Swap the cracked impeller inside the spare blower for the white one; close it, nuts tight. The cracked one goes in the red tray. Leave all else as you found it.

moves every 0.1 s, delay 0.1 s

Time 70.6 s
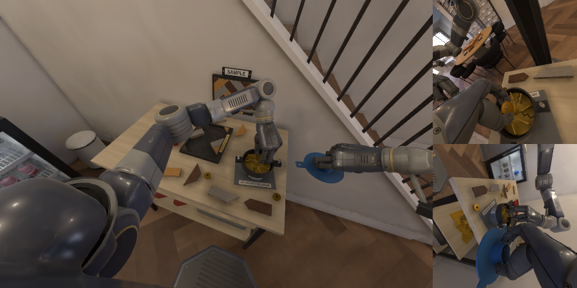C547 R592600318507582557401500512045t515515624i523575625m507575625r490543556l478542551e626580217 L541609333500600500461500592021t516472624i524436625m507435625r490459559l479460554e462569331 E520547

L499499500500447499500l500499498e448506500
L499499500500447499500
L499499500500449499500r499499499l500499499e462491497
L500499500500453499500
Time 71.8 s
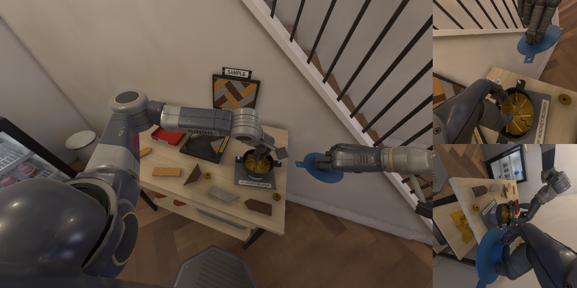C547 R592600318507582557401500512045t516515625i523575625m506575625r490543556l478542551e626580217 L541609333500600500437500422021t515471624i524436625m506435625r490458556l478458551e450555331 E520547

L499499501500445500500e556497498
L499499501500444500500e555496494
L499499500500445500500e554483488
L498499500500449501500e547472484
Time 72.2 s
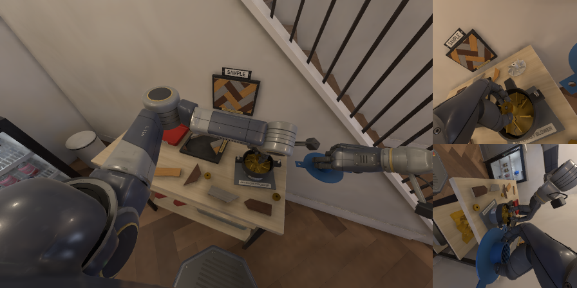C547 R592600318507582557401500512045t516515625i523575625m506575625r490543556l478542551e626580217 L541609333501600500513500401021t514472624i524436625m506435625r490458556l478458551e472552329 E520547

L498499500500457501500t501489497i499504499m500505498r500499499e537472483
L498499500500475500500t500496499i500501499m500502499r500499500e521480488
L498499500500496499500t500501500i500499500m500499500r500501500e504485495
L498499500500518500500t501502500i500498500m500498500r500501500e489484500
